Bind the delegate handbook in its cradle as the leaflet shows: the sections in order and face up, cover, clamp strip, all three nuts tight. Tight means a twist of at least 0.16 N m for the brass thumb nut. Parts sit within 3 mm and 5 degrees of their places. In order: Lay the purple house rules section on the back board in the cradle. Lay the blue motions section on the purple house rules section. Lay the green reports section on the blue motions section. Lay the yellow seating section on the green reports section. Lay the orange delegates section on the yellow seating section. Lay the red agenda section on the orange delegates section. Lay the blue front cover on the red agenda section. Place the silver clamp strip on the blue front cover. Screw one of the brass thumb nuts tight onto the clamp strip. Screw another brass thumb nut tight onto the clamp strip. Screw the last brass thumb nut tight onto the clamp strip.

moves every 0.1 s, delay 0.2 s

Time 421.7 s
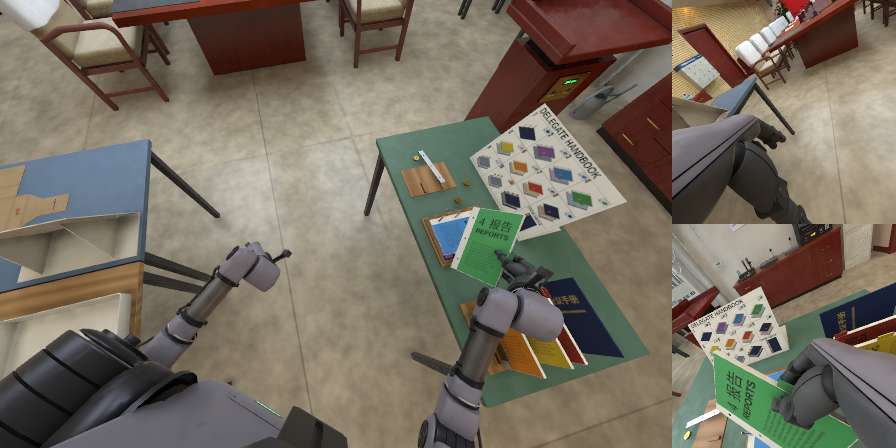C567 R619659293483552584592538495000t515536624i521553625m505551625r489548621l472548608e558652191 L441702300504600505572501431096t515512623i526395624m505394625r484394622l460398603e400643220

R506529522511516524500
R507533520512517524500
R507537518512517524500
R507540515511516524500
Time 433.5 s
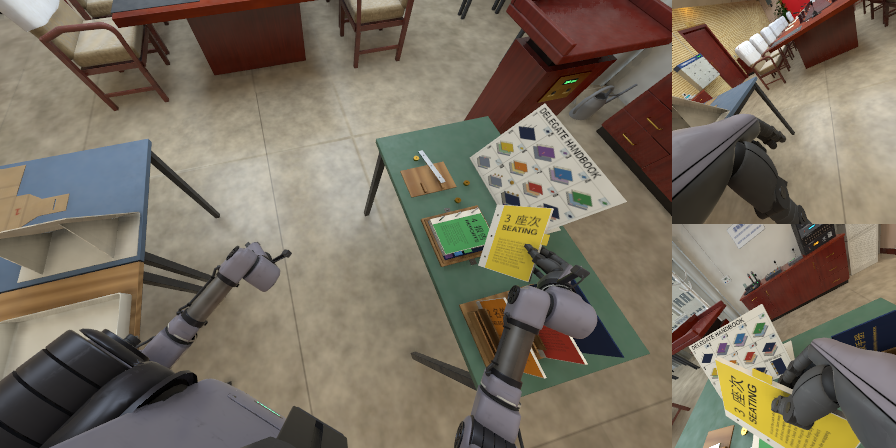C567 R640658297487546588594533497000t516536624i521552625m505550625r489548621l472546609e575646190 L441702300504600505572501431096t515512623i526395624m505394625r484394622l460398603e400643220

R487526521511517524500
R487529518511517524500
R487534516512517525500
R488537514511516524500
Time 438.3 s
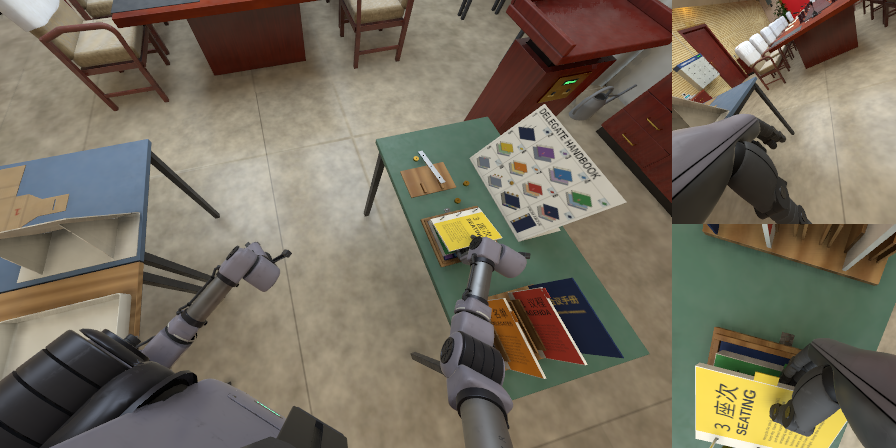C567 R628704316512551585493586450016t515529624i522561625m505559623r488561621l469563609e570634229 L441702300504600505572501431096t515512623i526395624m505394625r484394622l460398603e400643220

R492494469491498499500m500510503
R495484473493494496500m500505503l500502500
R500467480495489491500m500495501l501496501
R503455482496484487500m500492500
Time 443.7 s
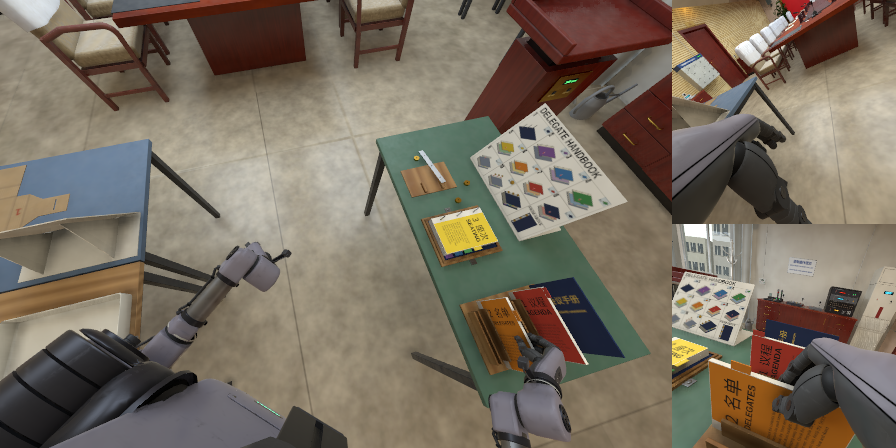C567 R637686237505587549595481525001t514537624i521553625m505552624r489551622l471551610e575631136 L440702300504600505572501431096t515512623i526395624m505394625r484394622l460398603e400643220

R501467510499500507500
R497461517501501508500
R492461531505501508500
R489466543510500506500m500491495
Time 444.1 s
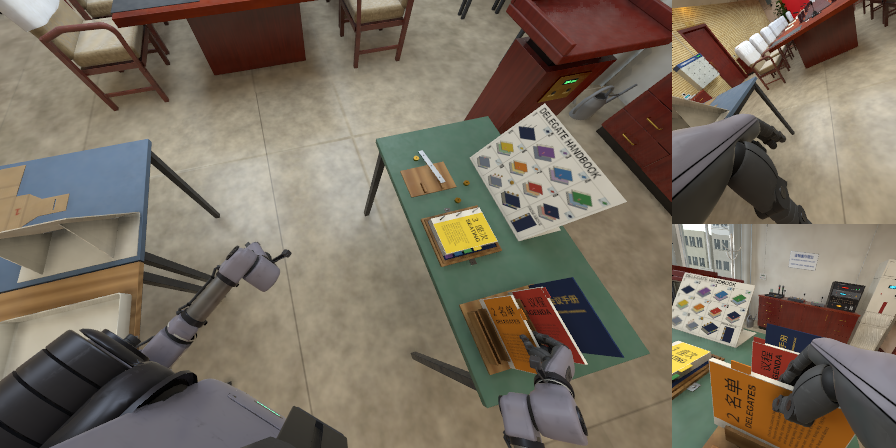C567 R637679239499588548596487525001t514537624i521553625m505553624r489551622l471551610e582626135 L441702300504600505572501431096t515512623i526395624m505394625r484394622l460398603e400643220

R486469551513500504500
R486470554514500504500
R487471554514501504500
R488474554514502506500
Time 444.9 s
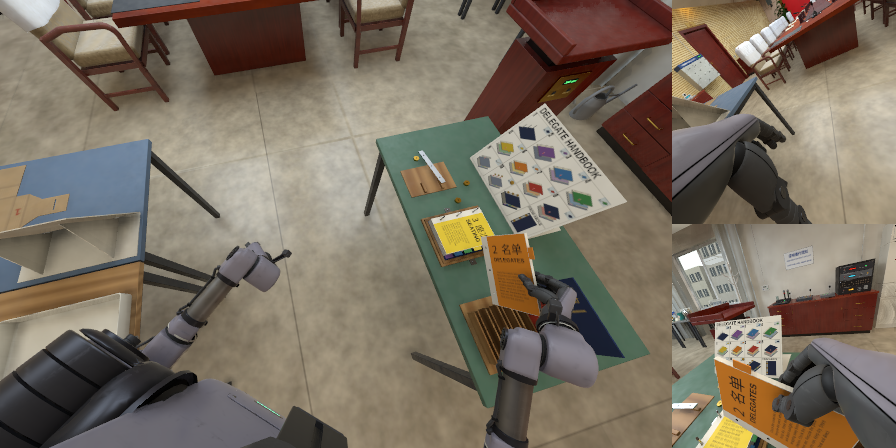C567 R628654277487567573598498519001t515537624i521554625m505552624r489550622l471549609e572646168 L441702300504600505572501431096t515512623i526395624m505394625r484394622l460398603e400643220

R498517530512518524500
R498517529511517524500
R498519528511517524500
R499522526511517524500
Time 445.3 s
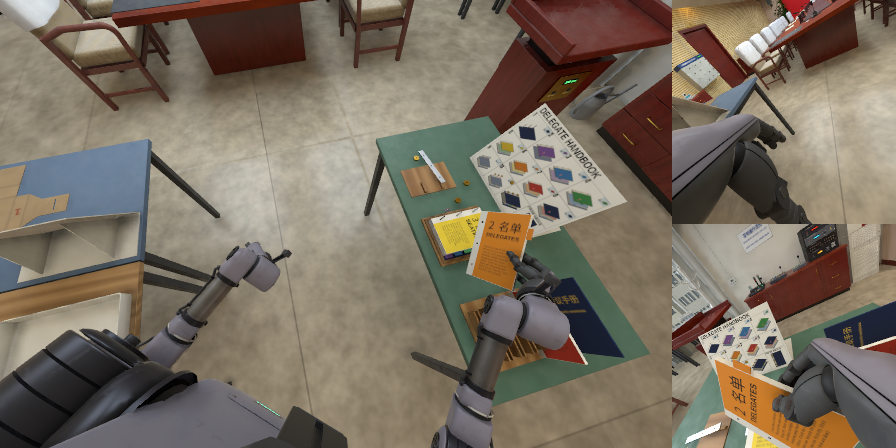C567 R626657292488549586596528498001t515537624i521554625m505552624r489550622l472549609e562651186 L440702300504600505572501431096t515512623i526395624m505394625r484394622l460398603e400643220

R499526523511517523500
R499529521511517523500
R499534518511518524500m500493497
R500537517511518524500
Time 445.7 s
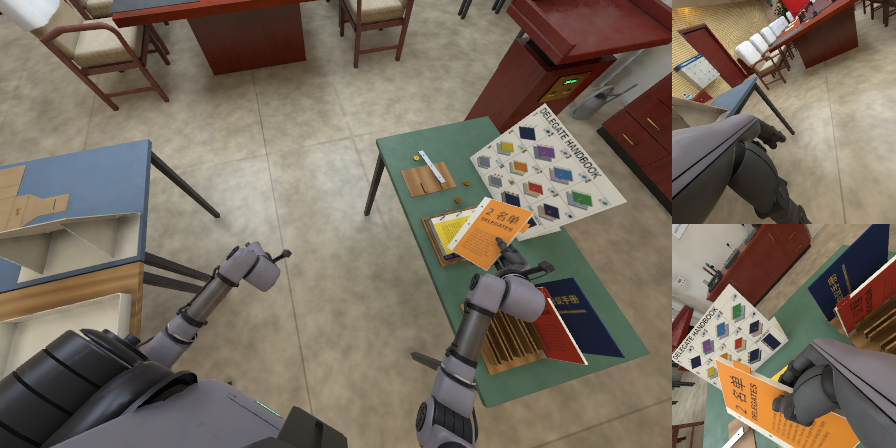C567 R626666304496531595579560484001t515537624i521554625m505552624r489550621l472549609e558651198 L441702300504600505572501431096t515512623i526395624m505394625r484394622l460398603e400643220

R501540514511517524500
R501539513511516522500
R501535510509514519500
R501528508507511516500
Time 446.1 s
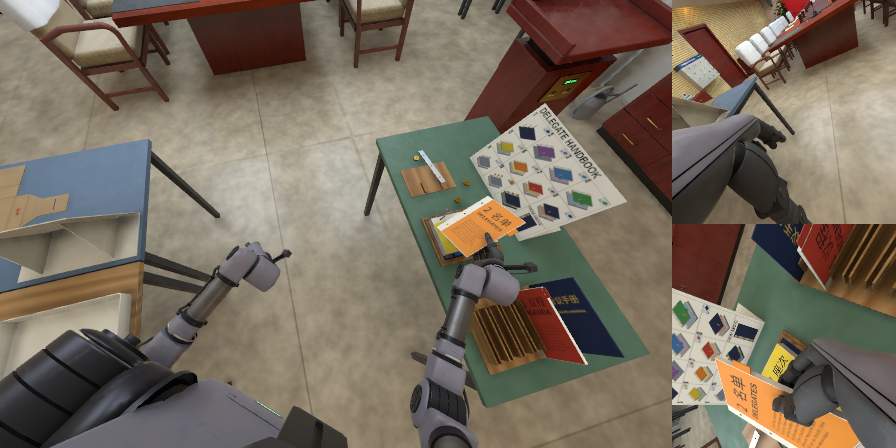C567 R626681311512517598549585480001t515537624i521554625m505552624r489550622l472549609e556649206 L440702300504600505572501431096t515512623i526395624m505394625r484394622l460398603e400643220

R501521506505508513500
R500513504503506508500
R500506502502503504500
hold
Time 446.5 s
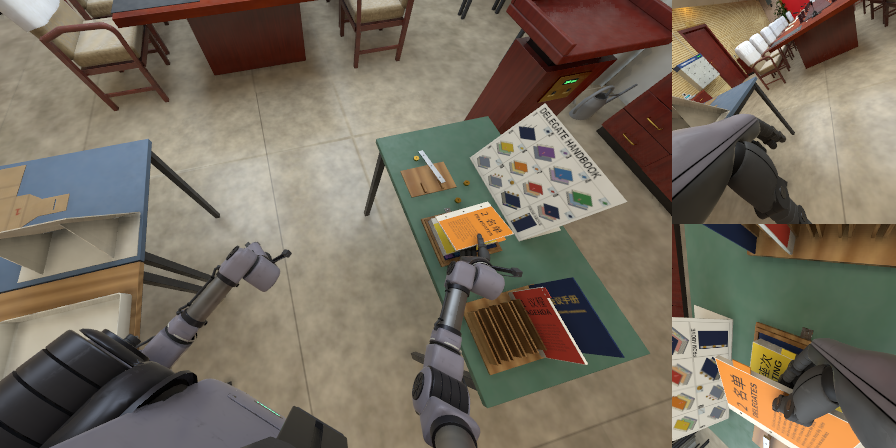C567 R627693315525510596524596483001t515537624i521554625m505552624r489550622l472549609e557647212 L441702300504600505572501431096t515512623i526395624m505394625r484394622l460398603e400643220

hold
hold
R500500500
hold
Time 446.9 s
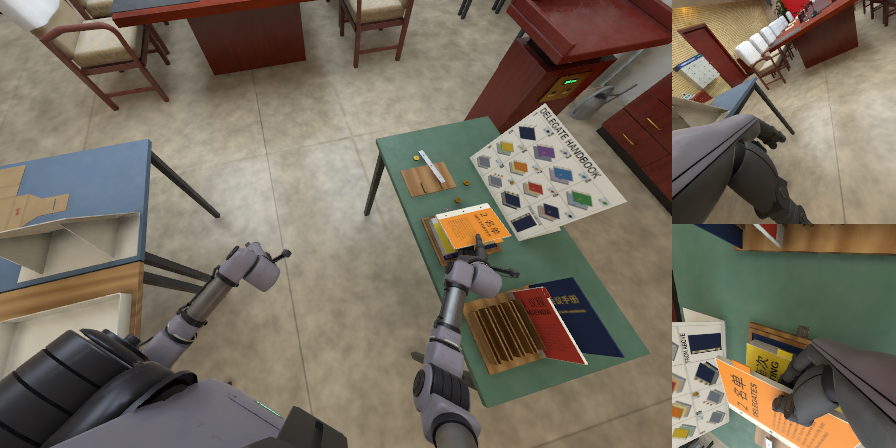C567 R627694315528510596520597484001t515537624i521554625m505552624r489550622l472549609e557646213 L441702300504600505572501431096t515512623i526395624m505394625r484394622l460398603e400643220

hold
R501501501501500501500
R501503503502499502500r501492496
R502504503502499502500
R502505503502499502500
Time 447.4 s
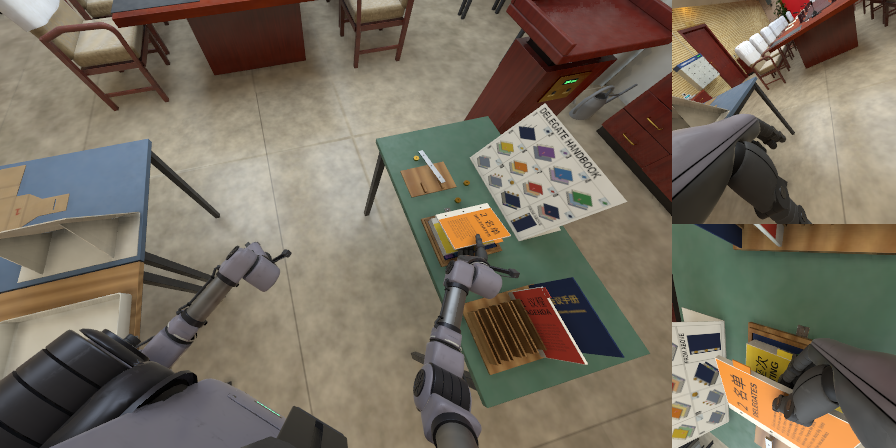C567 R627695315527509596519597485001t515537624i521554625m505552624r489550622l472549609e558646213 L440702300504600505572501431096t515512623i526395624m505394625r484394622l460398603e400643220

R501505503
R500505502
R498504500
R498503498m500494498
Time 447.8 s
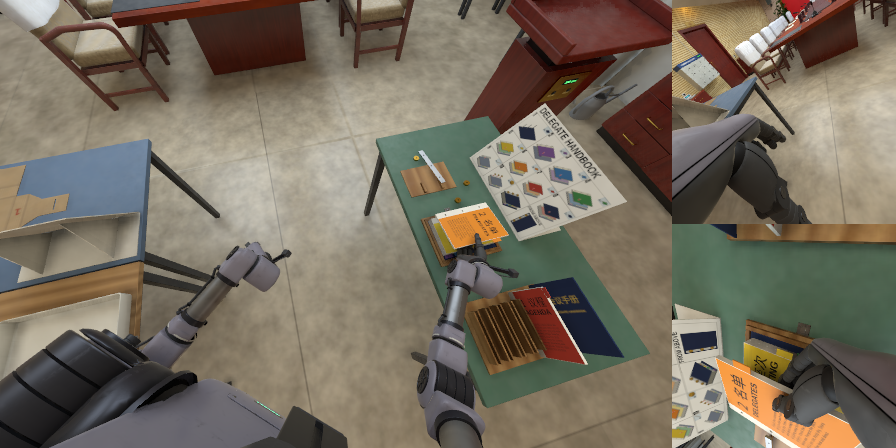C567 R628697317526508596517598487001t515537624i521554625m505552624r489550621l472549609e559645215 L441702300504600505572501431096t515512623i526395624m505394625r484394622l460398603e400643220

R500501498
R503501499
R503501500
R503501501
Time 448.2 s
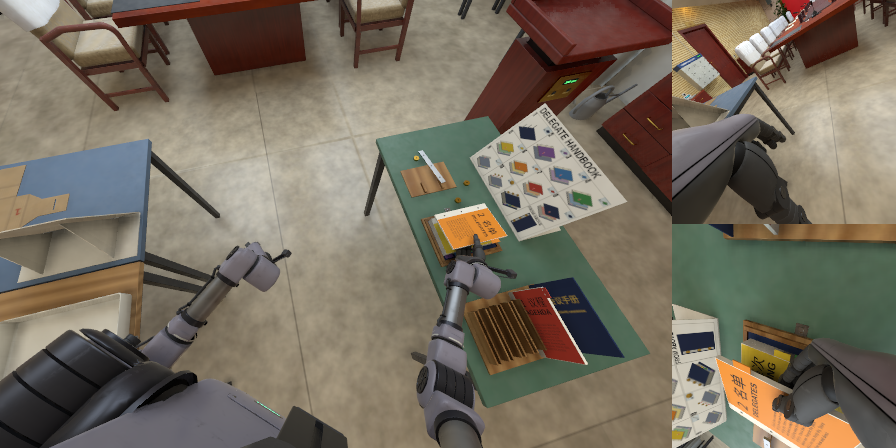C567 R627698316526508596517598487001t515537624i521554625m505552624r489550621l472549609e559645215 L441702300504600505572501431096t515512623i526395624m505394625r484394622l460398603e400643220

R500501502
R498501502
R497501500
R498501499
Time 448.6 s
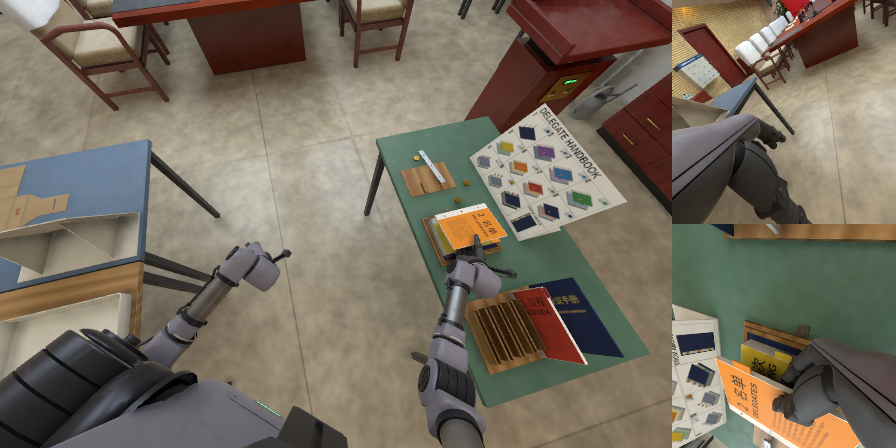C567 R628699317526508596517598487001t515537624i521554625m505552624r489550621l472549609e560645216 L441702300504600505572501431096t515512623i526395624m505394625r484394622l460398603e400643220

R499503499
R501504500
R502503501
hold
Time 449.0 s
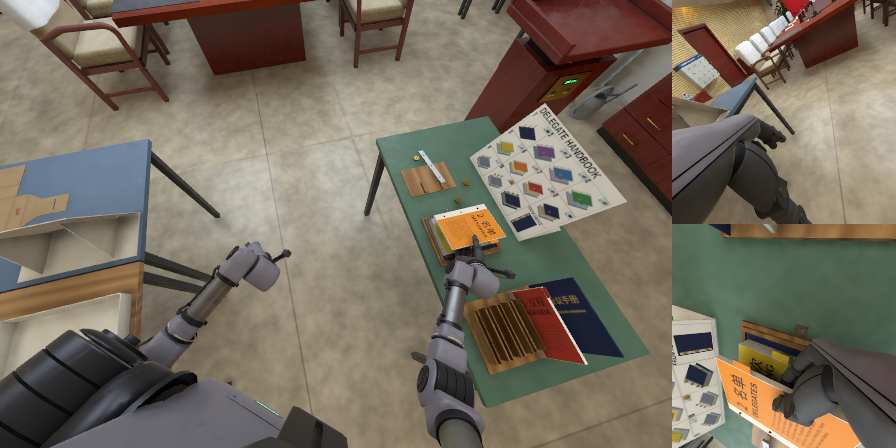C567 R627700316526508596517598487001t515537624i521554625m505552625r489550621l472549609e559645215 L441702300504600505572501431096t515512623i526395624m505394625r484394622l460398603e400643220

R500501500
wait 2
R499502501498500498500
R499503501496499497500t505533484i499483492m500496498r500494497
R500503501495498502500t501512496i500494498m500499499r500498499
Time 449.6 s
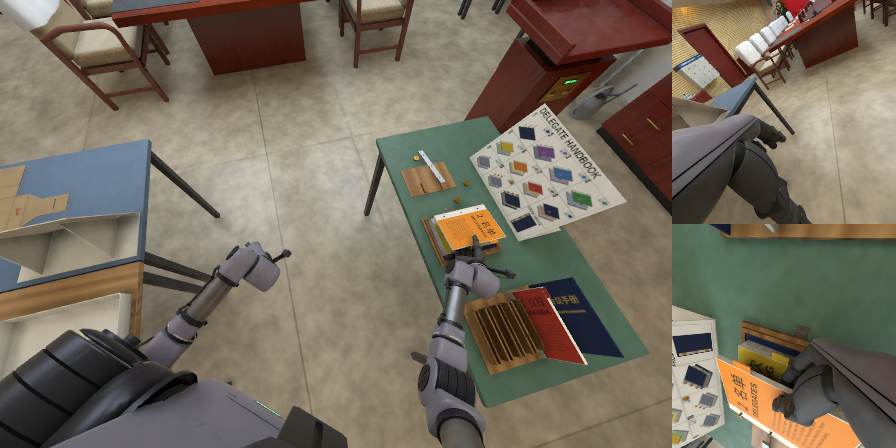C567 R628700316526508596517598487001t515537624i521554625m505552625r489550621l472549609e560645216 L441702300504600505572501431096t515512623i526395624m505394625r484394622l460398603e400643220

R500503500495497509500t499500500i500501500m500501500r500501500
R500502500496496513500t499500500r500502500l500501500
R500501500496496514500t500500499i500501500m500502500r500502500l500502500
R499501500494497513500i500501500m500502500r500501500
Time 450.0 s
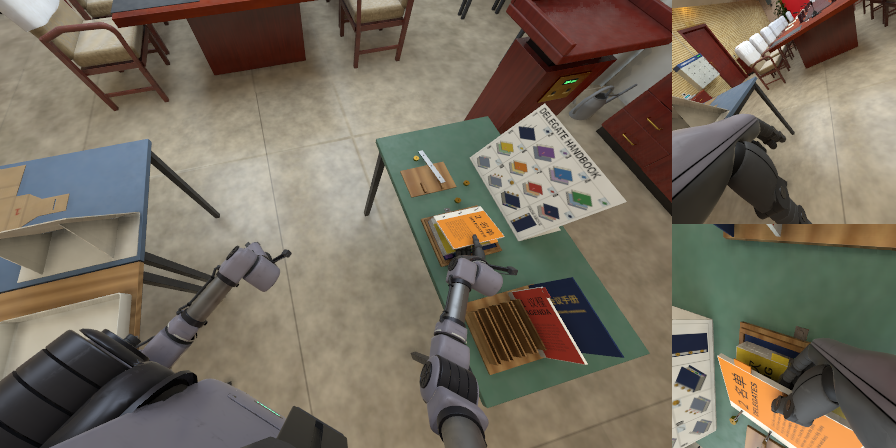C567 R628701317523516596514597480003t515535625i521554625m505552624r489550621l472549609e561644218 L441702300504600505572501431096t515512623i526395624m505394625r484394622l460398603e400643220

R499501500490497511500t500499499i500503500m500504500r500503500l499503500
R499502500485498508500t500496499i501506500m500509500r499506500l499507500
R500502500480500505500t500497500m500511501r499512500l498511500
R499503498479500503500t500499500m500511502r499508500l498510500
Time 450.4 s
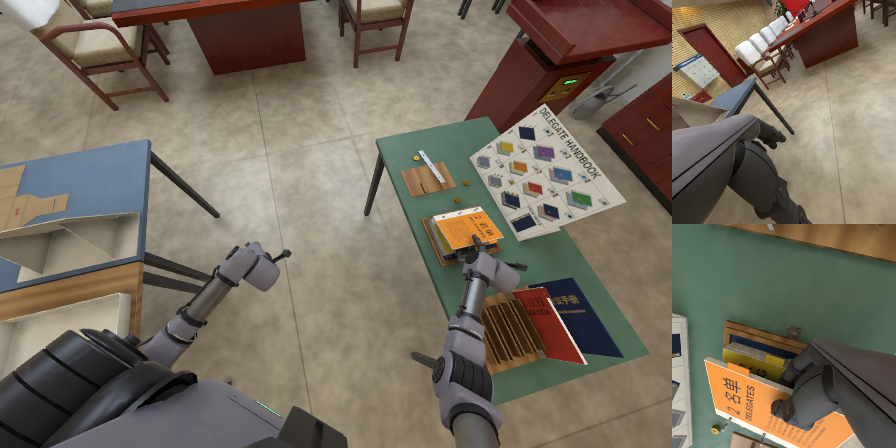C567 R628702316515529595498596471007t515533624i521556625m505553624r489553622l471553609e567640221 L441702300504600505572501431096t515512623i526395624m505394625r484394622l460398603e400643220

R498503494482500503500m500511502r500503500l498507499
R495503483485500502500t500502500i500501500m500510502l499504499
R493501473489500501500m500510503
R494494471492497499500m500508503l500501500
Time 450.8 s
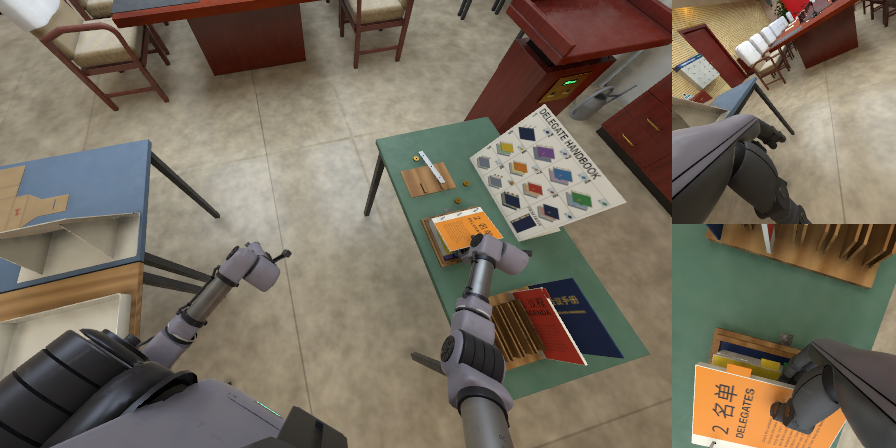C567 R627703316512553584493585447014t515531624i522561625m505559623r488563622l468565609e570633231 L441702300504600505572501431096t515512623i526395624m505394625r484394622l460398603e400643220

R500481476493493495500m500499501l500498500
R508467483495488490500m500495499l501497501
R513457485495484487500m500494499l501496501
R516448483495481484500
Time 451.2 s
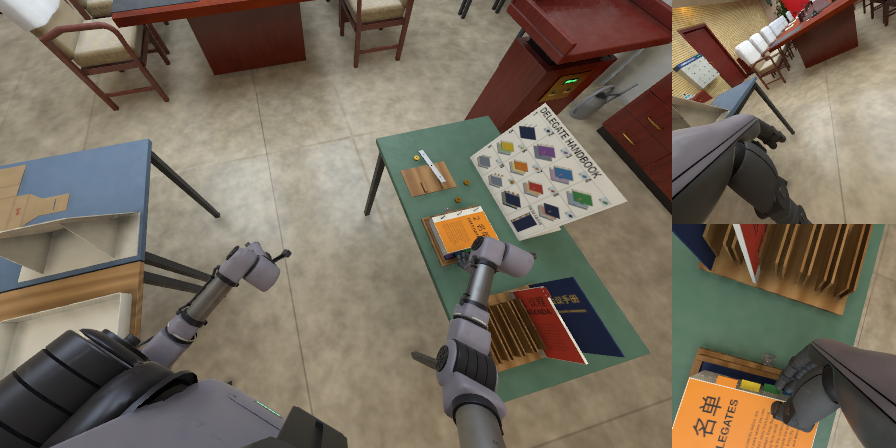C567 R625700305510564576497577436018t515532624i522562625m505568626r488562622l468567609e568638225 L440702300504600505572501431096t515512623i526395624m505394625r484394622l460398603e400643220

R518443483495478483500
R519447480495477482500
R521453477494476481500t500499500i500501500m500501500r500501500l500501500
R522464474494476481500
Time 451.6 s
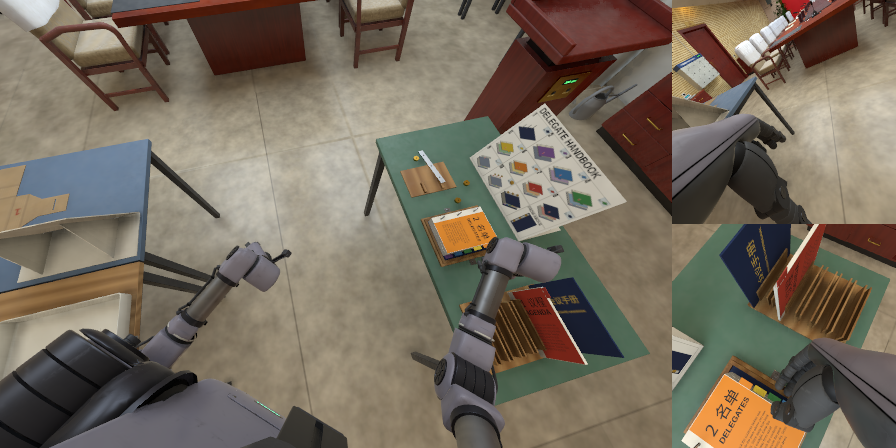C567 R631681298504568573529569434015t515532624i522562625m505562625r488562622l469563609e568641218 L441702300504600505572501431096t515512623i526395624m505394625r484394622l460398603e400643220

R523472472495476481500
R524483468495476481500r500501500
R525492465494476481500
R525498464494476481500
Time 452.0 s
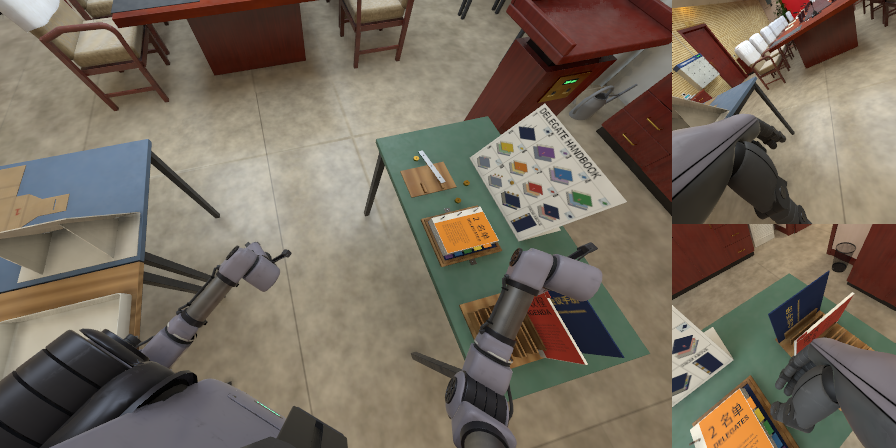C567 R639665287499574568566551445016t515531624i522563625m505563625r488563622l468564610e573643208 L441702300504600505572501431096t515512623i526395624m505394625r484394622l460398603e400643220

R525500464495477482500
R525501463495477482500
R525502462495477482500
R525502462494476481500
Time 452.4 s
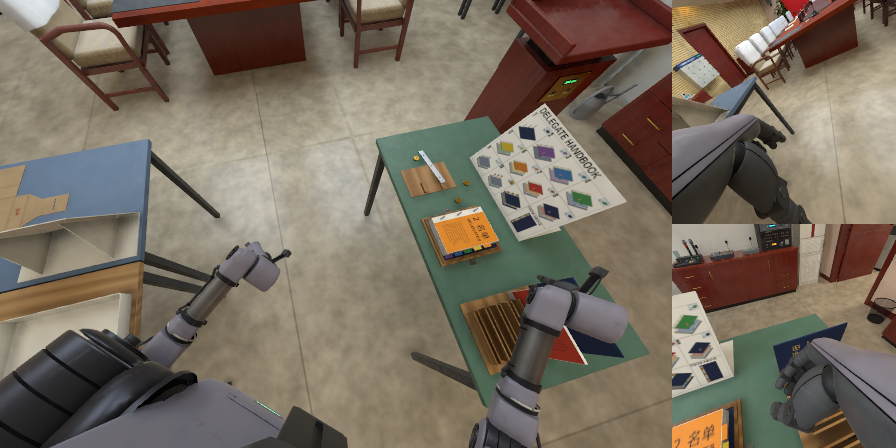C567 R650663272497580560592526470017t515531624i522563625m505563625r488563622l468564610e582643186 L441702300504600505572501431096t515512623i526395624m505394625r484394622l460398603e400643220

R524501463495477482500
R522501466496479483500
R520504469496482485500
R516513474497486489500
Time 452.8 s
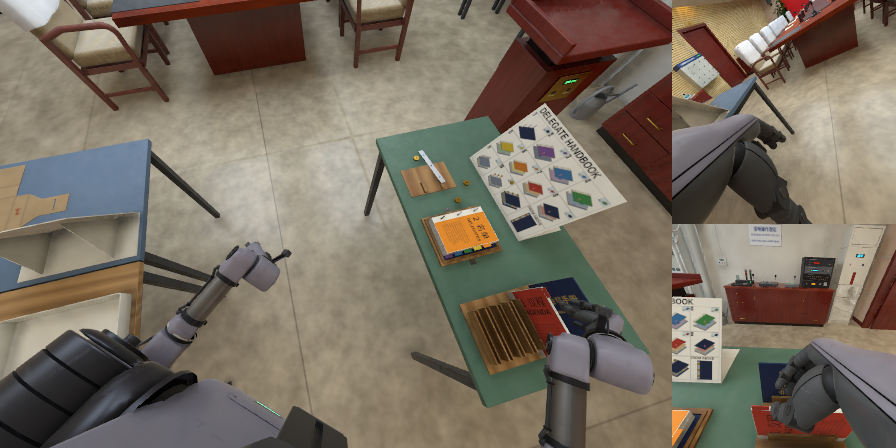C567 R660664257500585553600499501017t515531624i522563625m505563625r488563622l468564610e593632160 L441702300504600505572500431096t515512623i526395624m505394625r484394622l460398603e400643220

R512521478498490493500
R507524484499495496500
R504522490
R501513496
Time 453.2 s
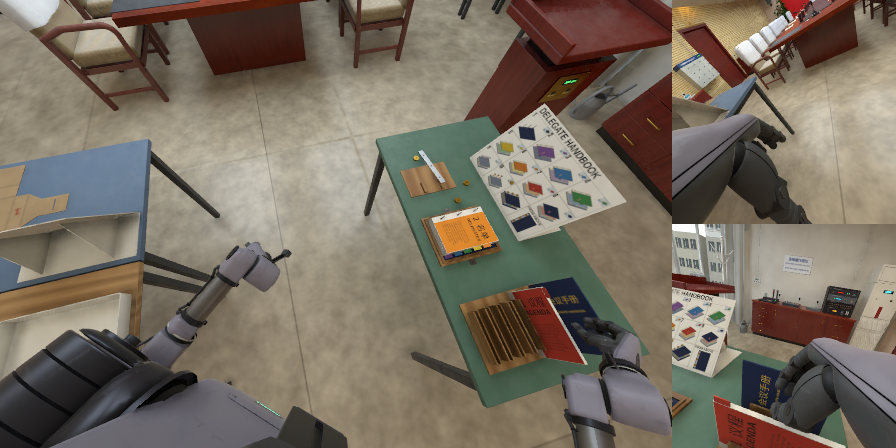C567 R667669245504587549596483524017t515531624i522563625m505563625r488563622l468564610e597621147 L441702300504600505572501431096t515512623i526395624m505394625r484394622l460398603e400643220

R501505498500500500500
hold
hold
hold
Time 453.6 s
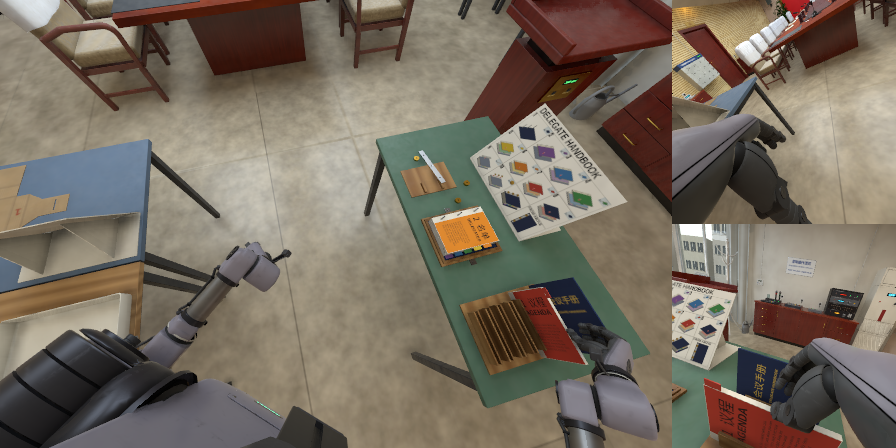C567 R668675243504587549595481525017t515531624i522563625m505563625r488563622l468564610e595624147 L440702300504600505572501431096t515512623i526395624m505394625r484394622l460398603e400643220

R499506502
R499513503
R499519504
R499520504
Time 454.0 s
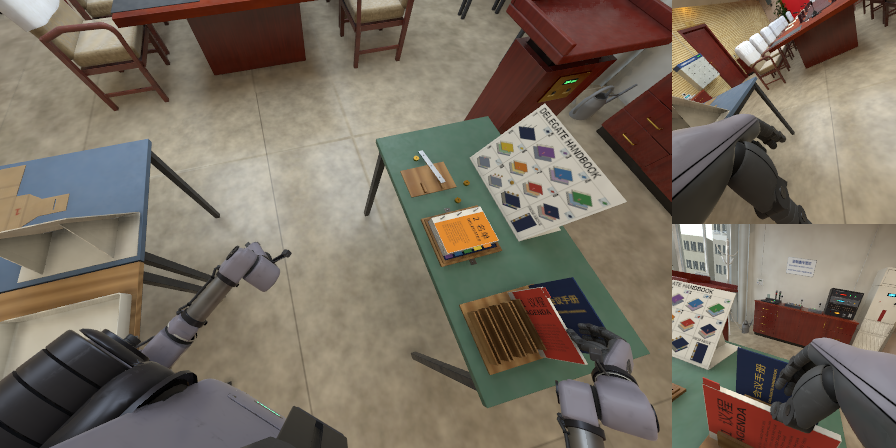C567 R668675243504587548595481525017t515531624i522563625m505563625r488563622l468564610e595625148 L441702300504600505572501431096t515512623i526395624m505394625r484394622l460398603e400643220

R500519504
R500516503
R500509502
hold
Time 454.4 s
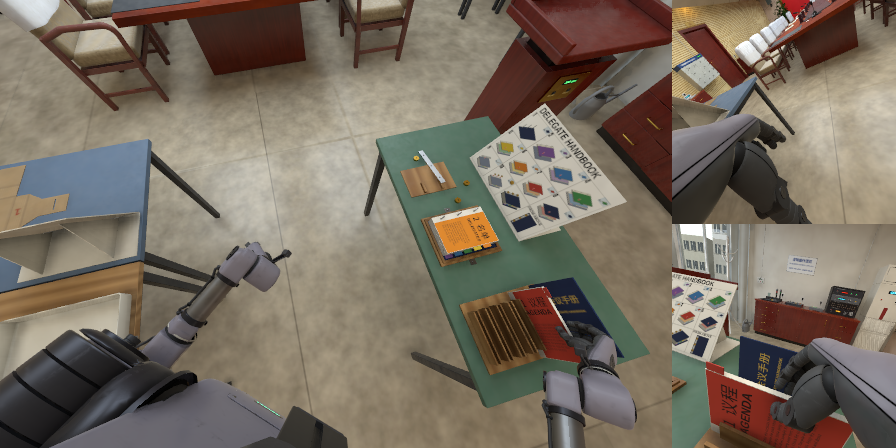C567 R668683244504587548595482525017t515531624i522563625m505563625r488563622l468564610e590631153 L441702300504600505572501431096t515512623i526395624m505394625r484394622l460398603e400643220

R500501500
Rt500501500i500499500m500498500r500498500l501497500
Rt500504500i500496500m500495500r500495500l501494500
Rm500495500r500495500
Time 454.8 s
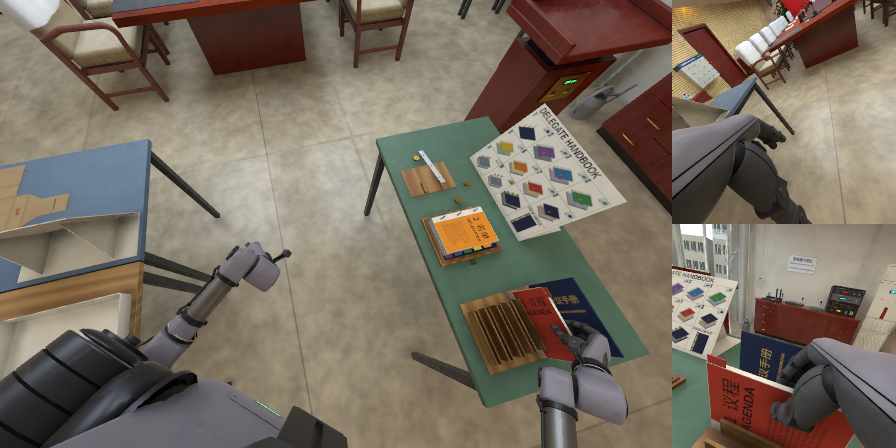C567 R668686245504587549595482525017t515531624i522563625m505563625r488563622l468564610e589633155 L441702300504600505572501431096t515512623i526395624m505394625r484394622l460398603e400643220

Rt500504500i500495500m500495500r500494500l501494500
Rt500499500i500495500m500495500r501494500l501494500
Ri500495500m500495500r501494500l501494500
Ri500495500m500495500r500495500
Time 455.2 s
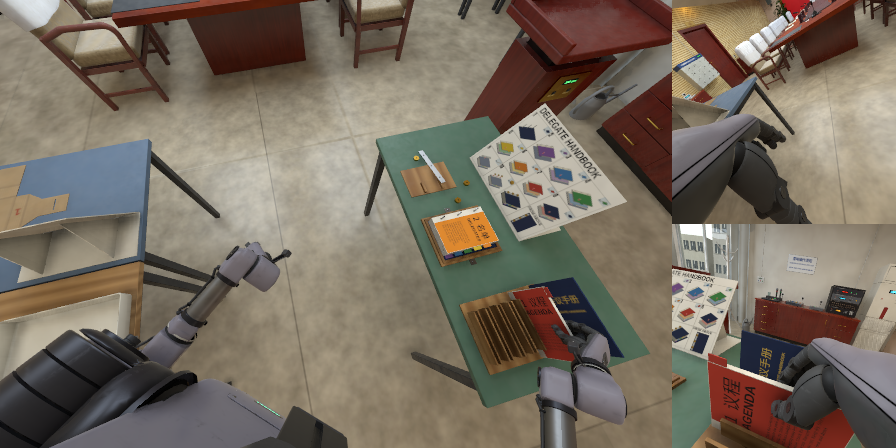C567 R668686245504587549595482525009t515534624i521559625m505558625r488558622l470558610e589633155 L441702300504600505572501431096t515512623i526395624m505394625r484394622l460398603e400643220

Rt500501500m500498500
R500500499t502518495i499492497m500496498r500496500l500498500
Rt504534485i499485492m500493495
Rt506542476i498479488m500489493r501493497
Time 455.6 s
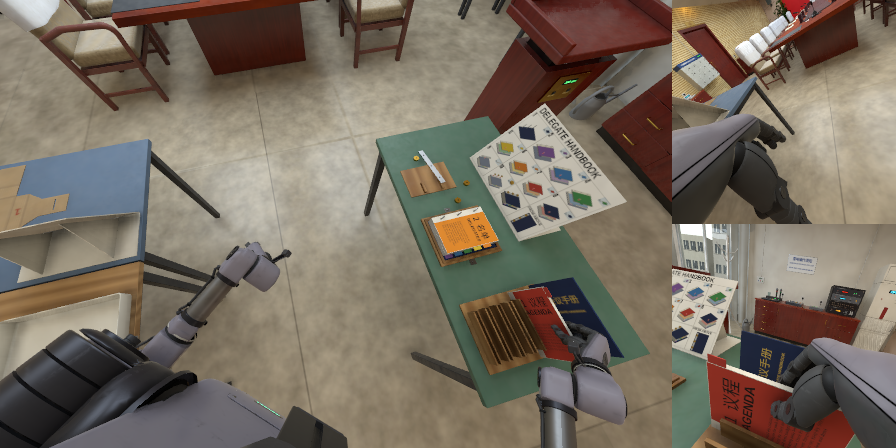C567 R668686245504587549595482525006t514532625i521553626m505552626r489551622l471552610e589633155 L441702300504600505572501431096t515512623i526395624m505394625r484394622l460398603e400643220

Rt506540477l500497499
Ri498477488m500488494r501490495l501495498
R501499500501501500500r501491495
Rt506539478l500496499
Rl500497499
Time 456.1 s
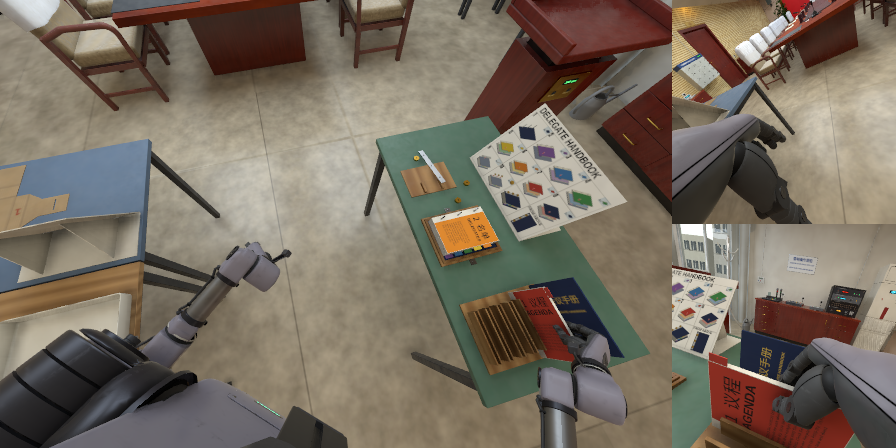C567 R668686245504587548595482525001t515537623i521553625m505552625r489551623l471551610e589633155 L440702300504600505572501431096t515512623i526395624m505394625r484394622l460398603e400643220

hold
R500498501
R501490502499500502500
R501479504499500505500
R500467510500501508500
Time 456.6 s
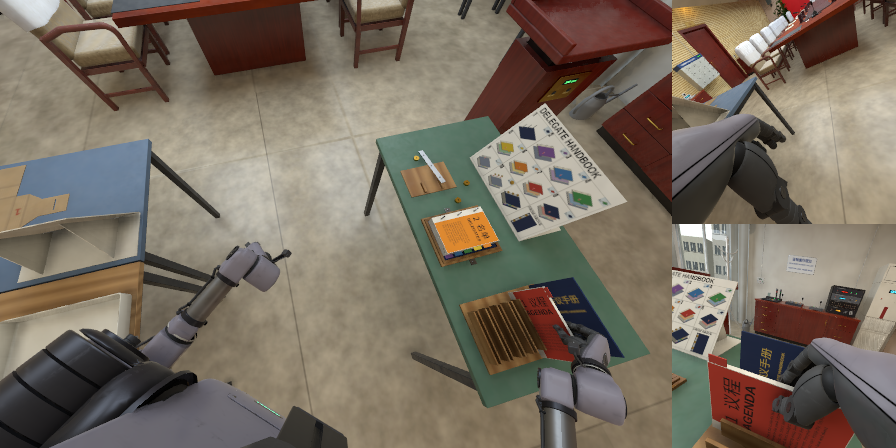C567 R668686245504587549595482525001t514537624i521553625m505552625r489550622l471551609e589633155 L440702300504600505572501431096t515512623i526395624m505394625r484394622l460398603e400643220

R497461517501501509500
R492461532505500508500
R489464545510500506500
R486469552513500504500r500494497
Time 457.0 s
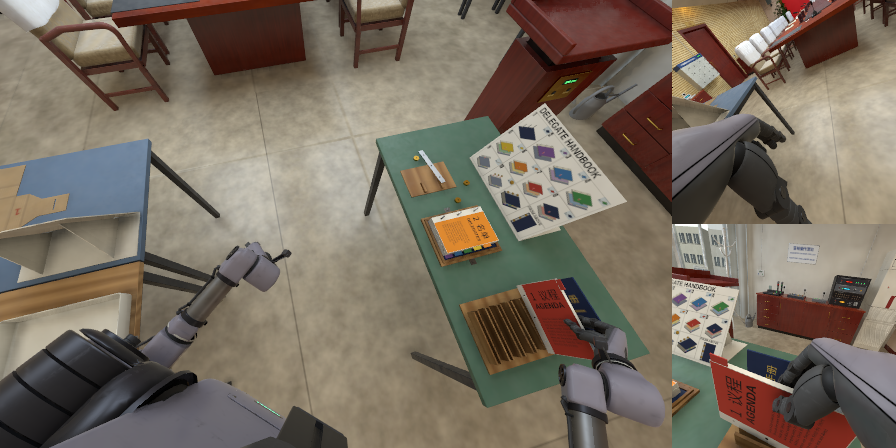C567 R667672250495587550597491525000t514536624i521553625m505551625r489549621l472549609e596627153 L441702300504600505572501431096t515512623i526395624m505394625r484394622l460398603e400643220

R485469554514500504500
R485471555514501505500
R485474554514503507500
R483486547514507511500
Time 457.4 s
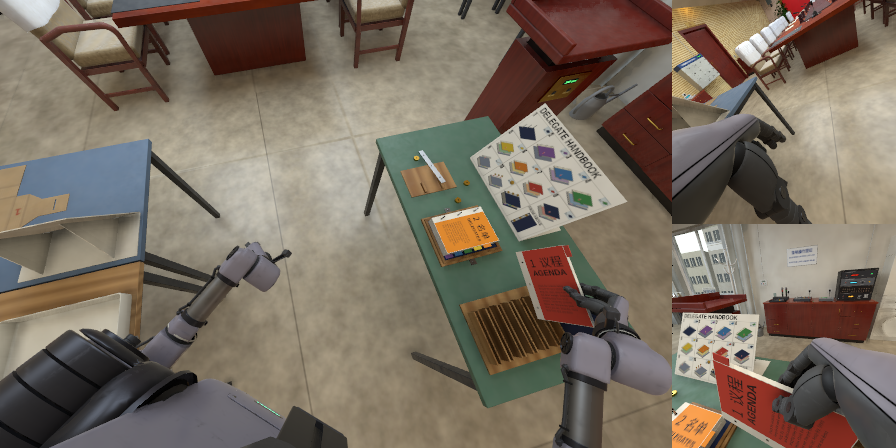C567 R661659272489576564597494524000t515536624i521553625m505551625r489549621l472548609e595632165 L440702300504600505572501431096t515512623i526395624m505394625r484394622l460398603e400643220

R481498538514511517500
R480509530512515521500
R480513527512516523500
R479516526512517525500
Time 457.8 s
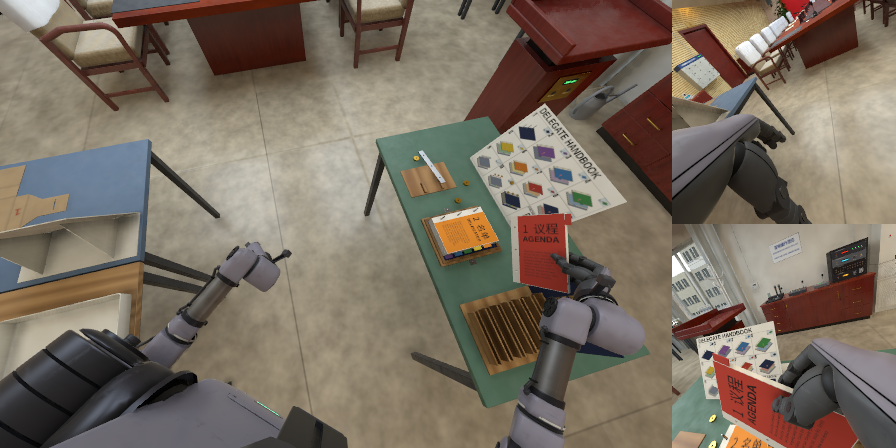C567 R653654290485559579599509512000t515536624i521553625m505551625r489549621l472548609e587640183 L440702300504600505572501431096t515512623i526395624m505394625r484394622l460398603e400643220

R479517524511516525500
R479520523511517525500
R480523522511517524500
R480527519511517525500
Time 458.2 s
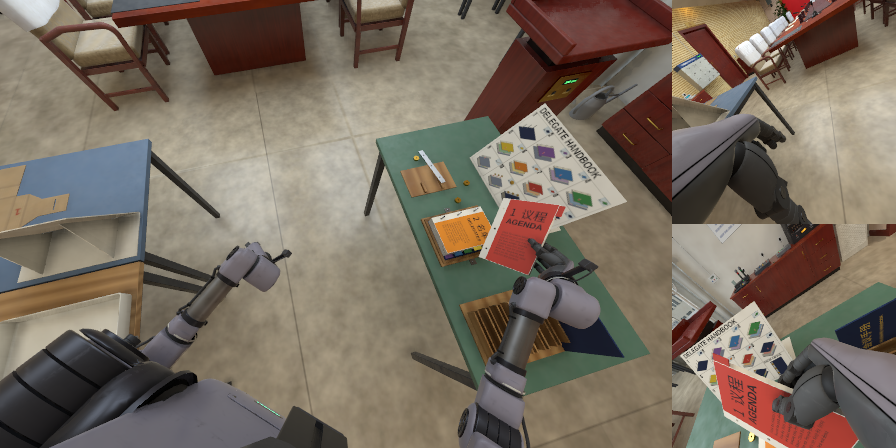C567 R645660301488541591590542493000t515536624i521553625m505551625r489549621l472548609e577645196 L441702300504600505572501431096t515512623i526395624m505394625r484394622l460398603e400643220

R480529517511516525500
R481534514512517525500
R481537512512517524500
R482539510511516524500
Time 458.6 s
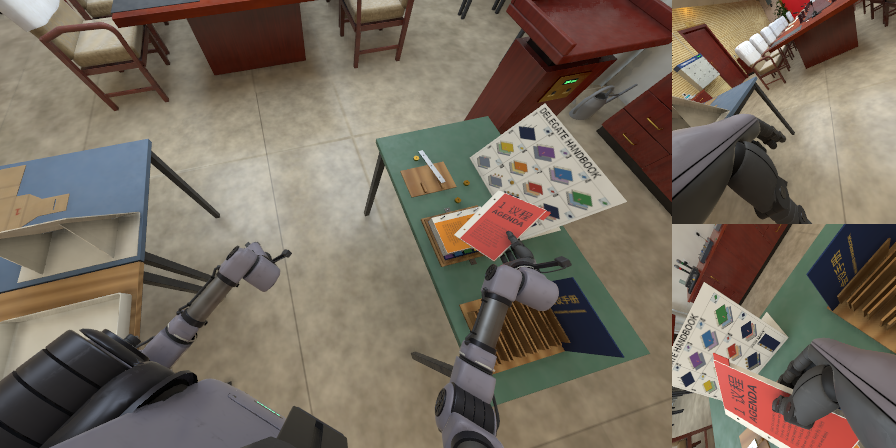C567 R637671310499523597566573483000t515536624i521553625m505551625r489549621l472548609e568647204 L441702300504600505572501431096t515512623i526395624m505394625r484394622l460398603e400643220

R483539509510515524500
R486535507509513521500
R487529506508511517500
R491521504506508512500
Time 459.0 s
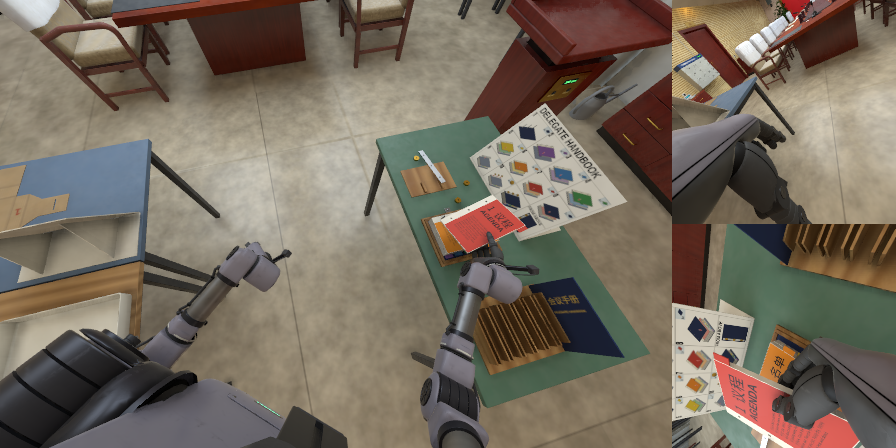C567 R630686314516510598534593485000t515536624i521553625m505551625r489549621l472548609e561647209 L441702300504600505572501431096t515512623i526395624m505394625r484394622l460398603e400643220

R494514503503506508500
R498507501501503504500
hold
hold
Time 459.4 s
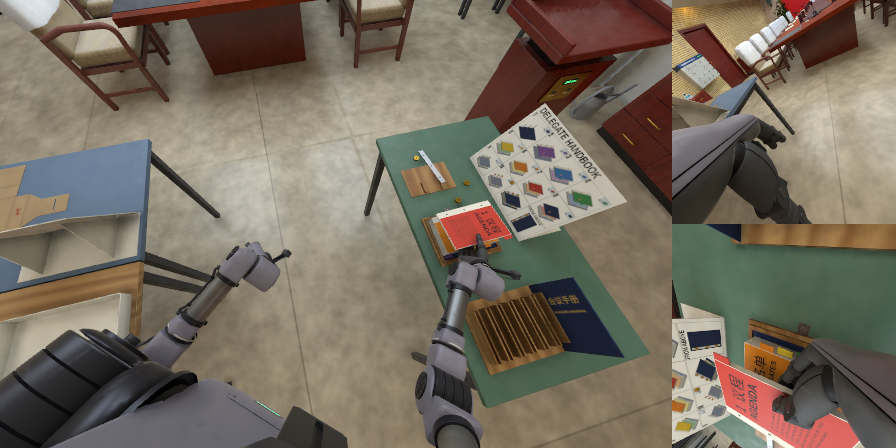C567 R627694315526507596517598489000t515536624i521553625m505551625r489549621l472548609e558647212 L441702300504600505572501431096t515512623i526395624m505394625r484394622l460398603e400643220

R501499501497500500500
R501498502495500499500
R501498504493501499500
R501499503493501499500
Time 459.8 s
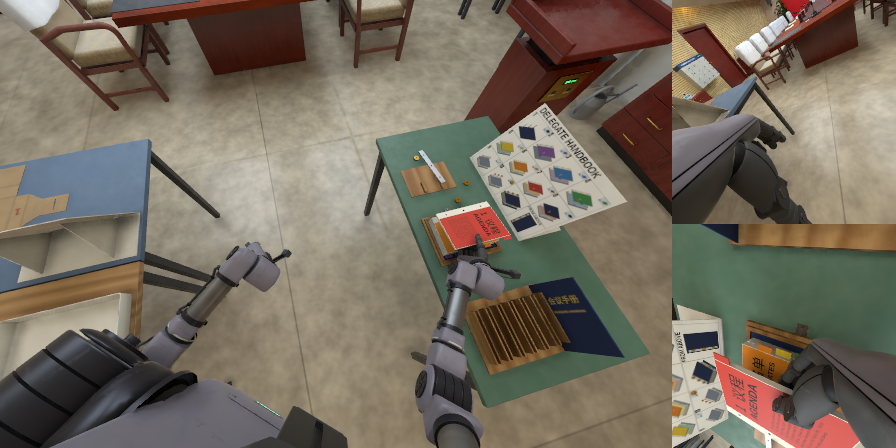C567 R627695315526509596517598486000t515536624i521553625m505551625r489549621l472548609e559646213 L441702300504600505572501431096t515512623i526395624m505394625r484394622l460398603e400643220

R500501503
R500504502
R499504500500500500500
R499502499
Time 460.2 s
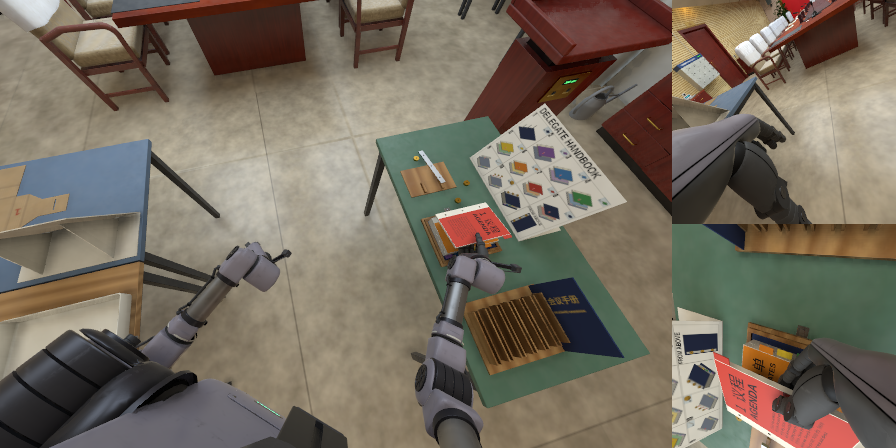C567 R627695316527516595518596479000t515536624i521553625m505551625r489549621l472548609e558645216 L441702300504600505572501431096t515512623i526395624m505394625r484394622l460398603e400643220

R500501498
R502501498
R503501500
R503501501
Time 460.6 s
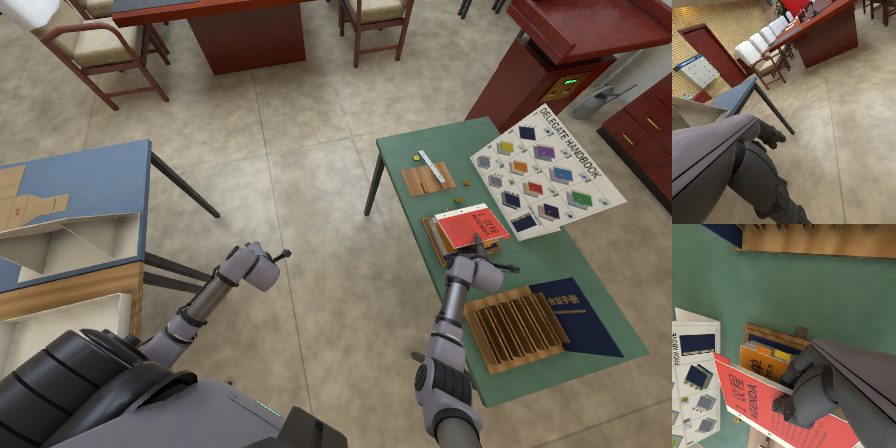C567 R627696316527516595518596478000t515536624i521553625m505551625r489549621l472548609e558645216 L440702300504600505572501431096t515512623i526395624m505394625r484394622l460398603e400643220

R501501502
R499501501
R497501500
R497501499
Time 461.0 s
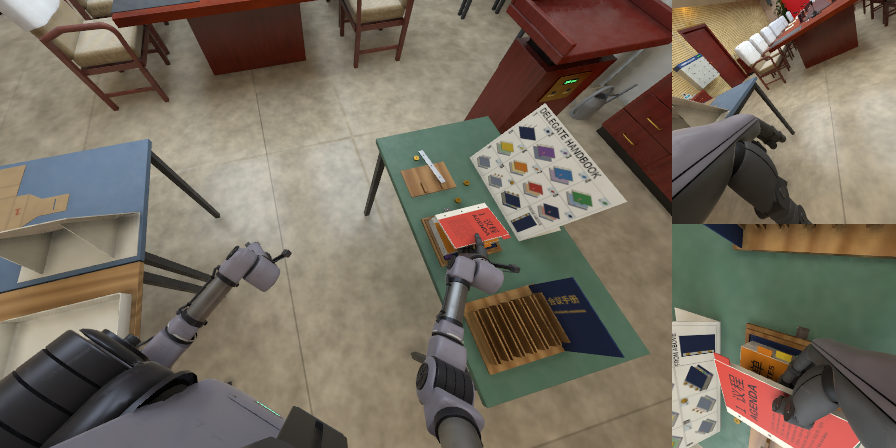C567 R628697316527516595518596478000t515536624i521553625m505551625r489549621l472548609e559645217 L441702300504600505572501431096t515512623i526395624m505394625r484394622l460398603e400643220

R499503499
R502504500
hold
hold
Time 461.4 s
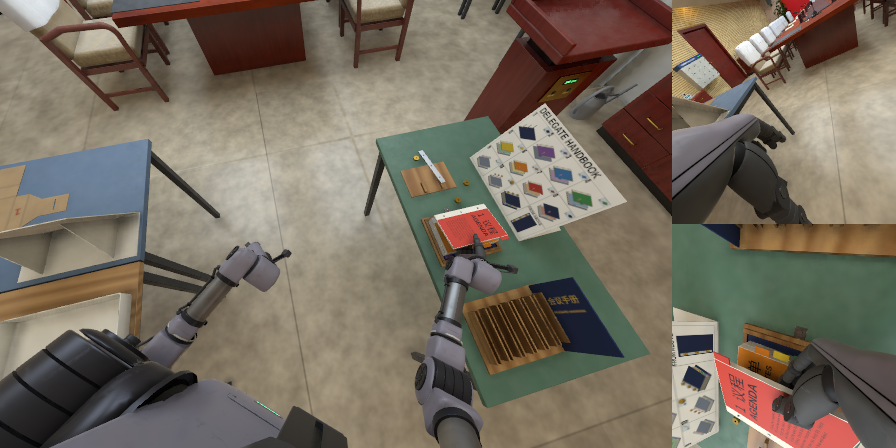C567 R627698316527516595518596478000t515536624i521553625m505551625r489549621l472548609e558645216 L441702300504600505572501431096t515512623i526395624m505394625r484394622l460398603e400643220

Rm500490495r500495498
hold
R500501500t504531486i499483492m500493496r500496498
R500503500t501511497i500494498m500497499r500499499
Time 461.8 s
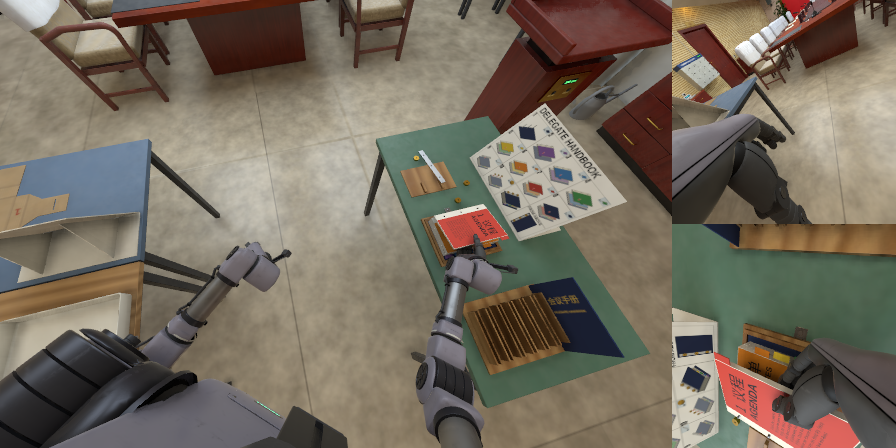C567 R627698316527516595518596478000t515536624i521553625m505551625r489549621l472548609e559645217 L441702300504600505572501431096t515512623i526395624m505394625r484394622l460398603e400643220

R500504500500499501500t500499500i500501500m500501500r500500499
R500503500499498506500r500501500l500501500
R501502499498496511500t500500499i500501500m500501500l500502500
R501501499498495514500i500501500m500501500r500502500
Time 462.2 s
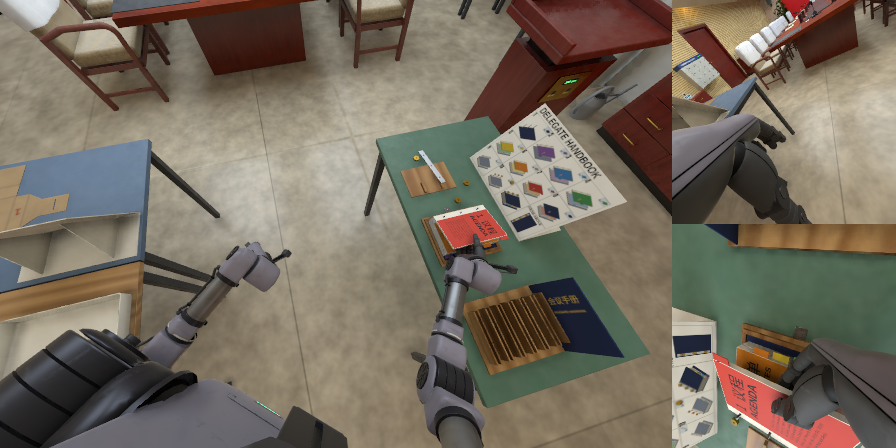C567 R627699316526517595517596479004t515534624i521554625m505552625r489549621l472548608e559644217 L441702300504600505572501431096t515512623i526395624m505394625r484394622l460398603e400643220

R500500500497495515500t500499499i500503500m500504500r500503500l499503500
R500500500492497512500t500496500i501506500m500510500r499508500l498509501
R500501500486498508500i501506500m500511500r499508499l498512500
R500502500481499506500t500499501m500511501r499508500l498511500
